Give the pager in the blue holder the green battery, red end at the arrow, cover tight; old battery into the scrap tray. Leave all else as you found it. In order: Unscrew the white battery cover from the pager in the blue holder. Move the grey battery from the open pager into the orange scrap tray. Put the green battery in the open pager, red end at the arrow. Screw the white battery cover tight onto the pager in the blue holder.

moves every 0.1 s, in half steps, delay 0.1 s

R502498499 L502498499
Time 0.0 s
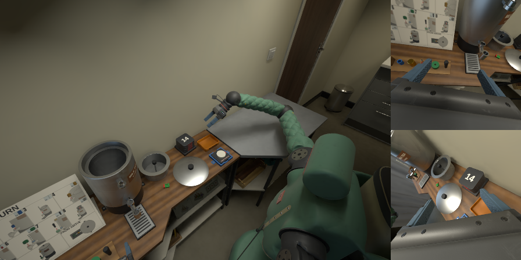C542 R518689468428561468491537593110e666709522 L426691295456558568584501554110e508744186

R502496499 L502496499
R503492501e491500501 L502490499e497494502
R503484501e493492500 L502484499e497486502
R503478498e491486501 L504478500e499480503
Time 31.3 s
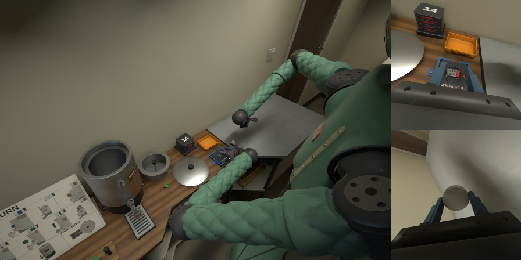C542 R591712505543561567511570429059e659611522 L543729447446553566577500563046e493680316

L493540511
L496532505
L499518498
hold
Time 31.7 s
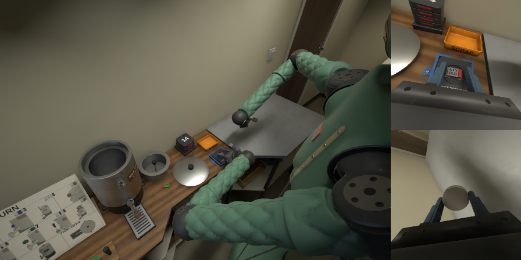C542 R591712505543561567511570429059e659611522 L542736449445553565577500564046e495682317

hold
R501496497 L501496497500500500479
hold
hold
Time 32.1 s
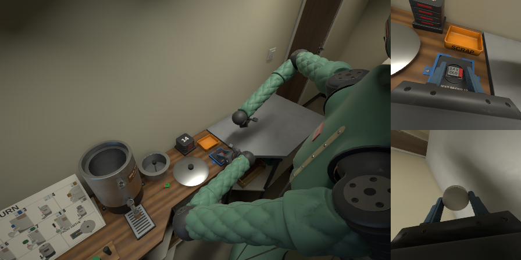C542 R591712505543561567511570429059e659611522 L542736449445553565577500564036e495682317

hold
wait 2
L501490497
L501480497500500500490
L498468504
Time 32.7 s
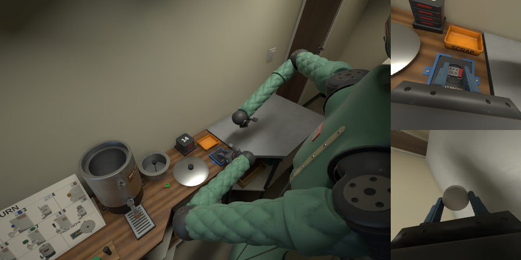C542 R591712505543561567511570429059e659611522 L542735449446553565577500564033e494682317

L492458514
L476458542e487472538
L459468570
L452484588
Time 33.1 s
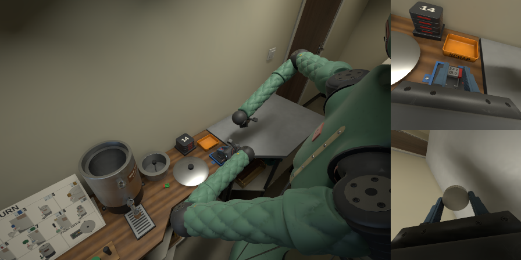C542 R591712505543561567511570429059e659611522 L538728456445553565577500564033e492677323

L451496591
L451504591
L454506580
L470506552
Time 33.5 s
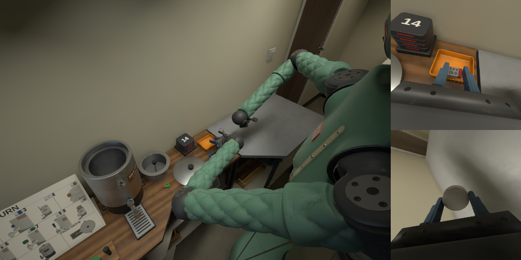C542 R590712505543561567511570429059e659611522 L527728476445553565577500564033e495673335

L487506521
L498504504
L500500500
hold
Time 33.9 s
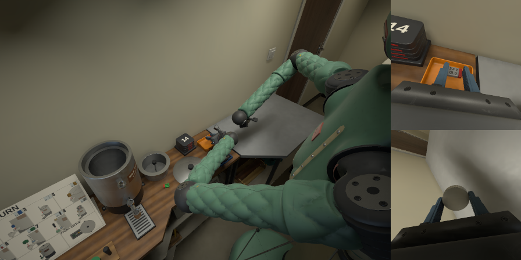C542 R591712505543561567511570429059e659611522 L524730481445553565577500564033e496673337

hold
hold
L501522497
L501546497500502500500
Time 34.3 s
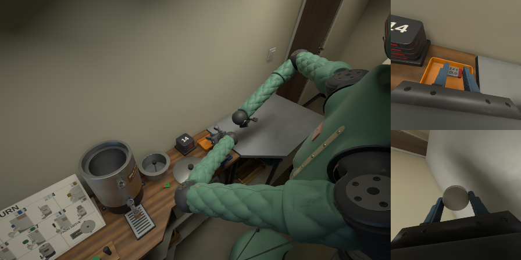C542 R591712505543561567511570429059e659611522 L524732482446553565577500564033e496673337

L501548497
L502538496500500500513
L502522496
hold
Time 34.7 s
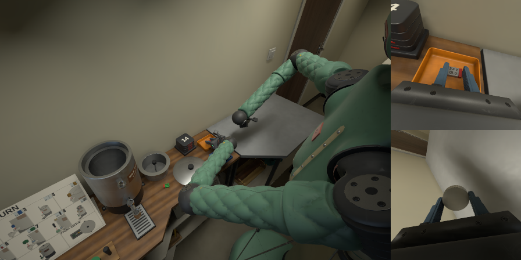C542 R591712505543561567511570429059e659611522 L524741481446553565577500564046e499677337

hold
hold
hold
L501484497
L501472497
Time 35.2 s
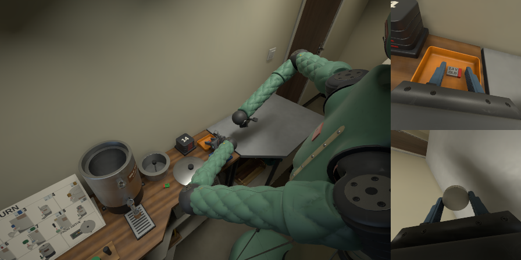C542 R591712505543561567511570429059e659611522 L524740481446553565577500564046e499676337

L497458495502496499500
L492450486500490500492e490484506
L475446461500482500500
L454448437500474500500
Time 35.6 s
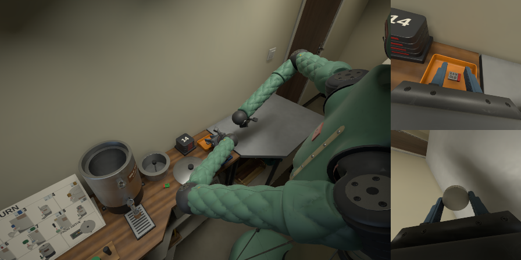C542 R591712505543561567511570429059e659611522 L521730478441553561572500569038e496674335

L437464416500468500500
L434480406500466500500
L430488399500464500500
L430492399501464502500
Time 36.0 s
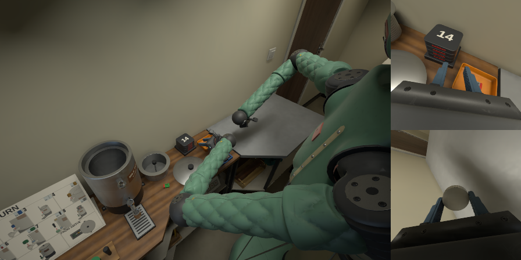C542 R590712505543561567511570429059e659611522 L507725458428554545553500585038e491676322

L429494398501464502500
L429494398500464500500e485504446
L427492394498464501500
L429492393498464501500
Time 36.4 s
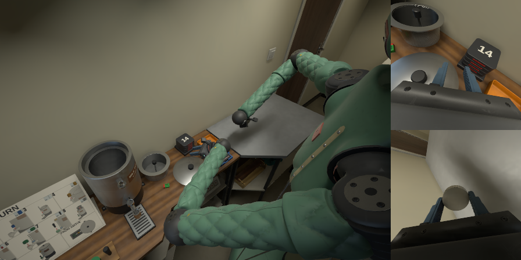C542 R591712505543561567511570429059e659611522 L491724436419553524529500596038e487677308

L433492396500464500500
L434494397500464500500
L432492398500464500500
L433494400500466500500
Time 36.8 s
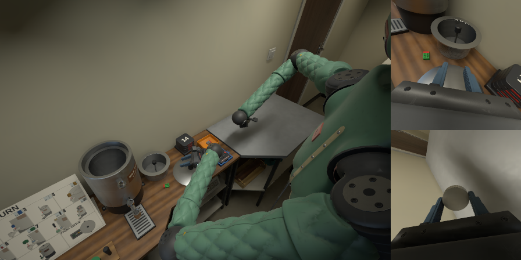C542 R590712505543561567511570429059e659611522 L476723414416554502502500600038e485678293

L439504406499468503500
L440514412499470503500
L455524438500478500500
L470532460500488500500
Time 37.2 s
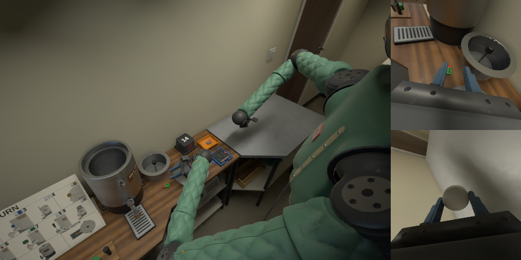C542 R591712505543561567511570429059e659611522 L463726396417554484481500598038e486680282

L485532481500494500500e503504501
L491530492
L495518496
L498506497
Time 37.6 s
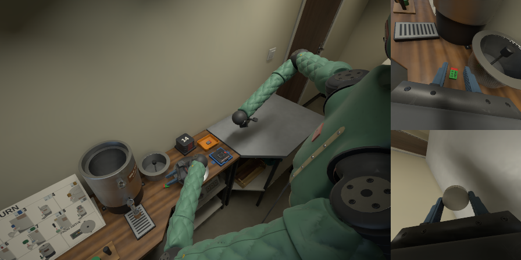C542 R591712505543561567511570429059e659611522 L461733394417554482479500598038e486680281

L501500497
hold
hold
hold
L489516497
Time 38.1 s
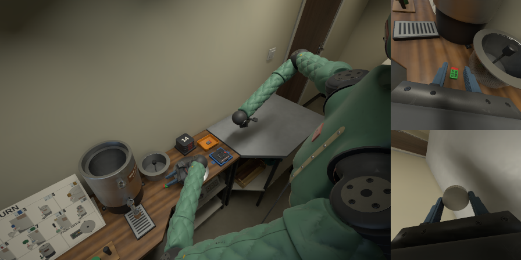C542 R591712505543561567511570429059e659611522 L461733394418554482479500598038e486681281

L482536497
L486540496
L496532498
L501518497
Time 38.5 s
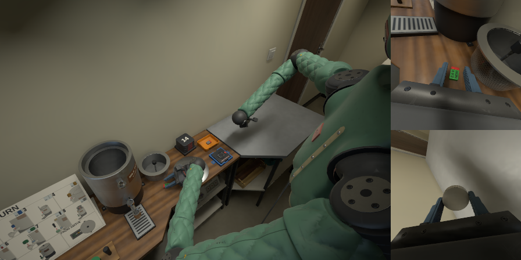C542 R590712505543561567511570429059e659611522 L458740394418554482479500598038e488682281

hold
L502496499
L502496499500500500475
hold
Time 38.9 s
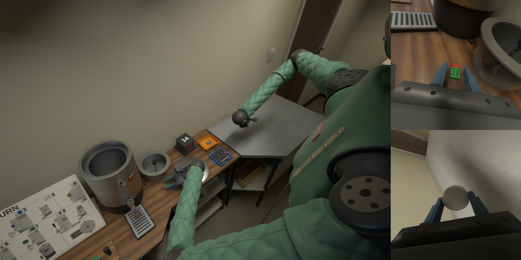C542 R591712505543561567511570429059e659611522 L458742394418554482479500598038e488683282

hold
hold
hold
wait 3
L501490497
